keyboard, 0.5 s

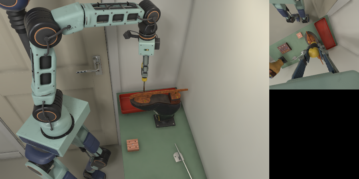R 48 697 709, 0 100 0, 6 0 100, 32. Base. Camera 1891, 0 76 65, 100 0 0

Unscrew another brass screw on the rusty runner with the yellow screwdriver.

> r3 e40 x32
